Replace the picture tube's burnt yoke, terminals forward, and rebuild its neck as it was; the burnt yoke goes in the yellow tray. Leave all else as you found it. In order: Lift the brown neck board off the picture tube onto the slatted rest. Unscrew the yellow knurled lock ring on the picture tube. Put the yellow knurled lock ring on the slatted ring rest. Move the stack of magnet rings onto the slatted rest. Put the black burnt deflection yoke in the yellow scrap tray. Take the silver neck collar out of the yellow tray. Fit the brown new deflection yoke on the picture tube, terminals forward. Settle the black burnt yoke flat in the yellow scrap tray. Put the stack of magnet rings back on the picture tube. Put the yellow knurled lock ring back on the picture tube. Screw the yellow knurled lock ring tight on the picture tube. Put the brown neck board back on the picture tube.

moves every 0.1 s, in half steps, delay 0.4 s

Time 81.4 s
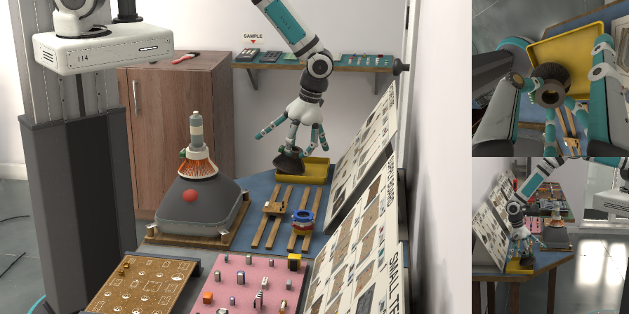C522 R537656663481598505512507401046t500468646i601468640m518526647r482525646l400468640e479520664

R503524503497500491500
R500522500t500515494m492487494r507489495
R497512500t500505498m497496498r502496498
R497502500t500499500m500501500r500501500
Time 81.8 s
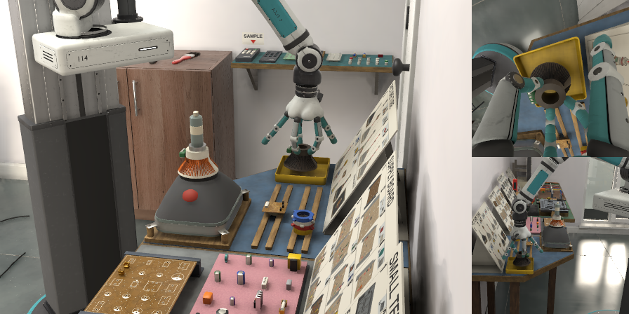C522 R542659664498600500512501401046t500468646i599468640m519525647r482525646l400468640e478518666

Rm500501500r500501500
Rt500499500m501500500r500501500
Rm501500500r500501500
Rt500498500m502502500r498502500
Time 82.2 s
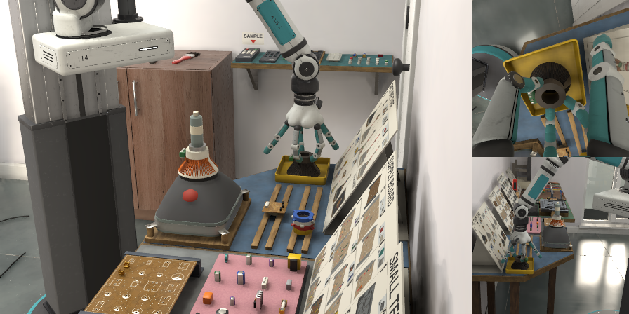C522 R543663664500600500512500401048t500467646i599468640m519526647r482525646l400468640e479520666

Rt500493500i504499497m505506500r495506500l496499497
Rt500491500i507498495m505507499r494507500l492497493
Rt500494500i507498494
Ri507497494l494498495
Ri507498494m500501500l494498496
Ri507498494l489497491
